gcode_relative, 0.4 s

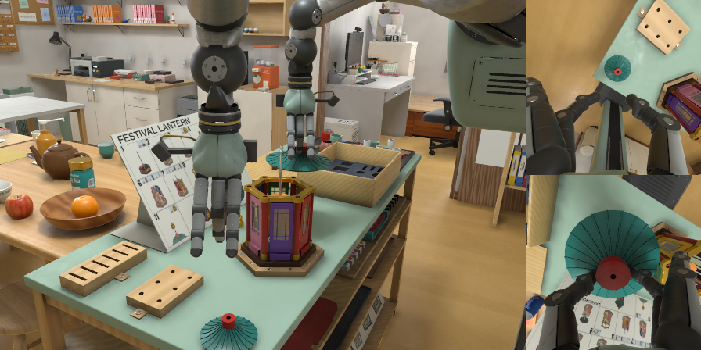R 480 -183 1020, -1 0 -100, -46 89 1, 39, tips 0 -30 145, 23 88 140, 0 27 146, -23 88 141. L 404 295 1022, 0 1 -100, 46 -89 -1, 37, tips 0 28 145, 23 -101 131, 0 -26 147, -23 -101 131. Base. Camera 78 792 1310, 43 -84 -33, -89 -46 1

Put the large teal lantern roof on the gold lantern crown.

T1 G91 G1 X41.9 Y63.6 Z72.0 A0.0 B0.0 C0.0 S24.0
T2 G91 G1 X-0.2 Y0.5 Z-0.1 A0.0 B0.0 C0.0 S36.7
